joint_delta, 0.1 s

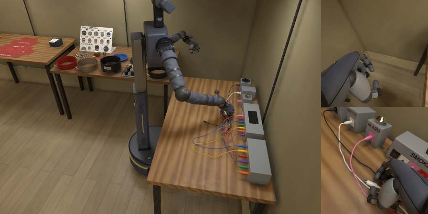R joints 13 60 -38 85 79 -28 4, 503 -362 860, -2 34 -94, 100 7 0, 10, tips 17 29 107, 18 65 108, 6 43 74, -10 40 66, -21 39 59. L joints -11 35 17 128 35 -78 42, 441 351 1024, 14 -31 -94, -91 -42 0, 12, tips 17 -27 107, 17 -66 108, 6 -44 74, -10 -40 66, -21 -39 60. Torso joints 831. Base. Camera -182 -1757 2032, 11 79 -60, 99 -14 -1

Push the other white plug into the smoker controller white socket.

R500488498484506505483501t500500500i500500500m500500500r500500501l500500501 L500500500500500500500499i500500500m500500500r500500500l500500500 B500500500
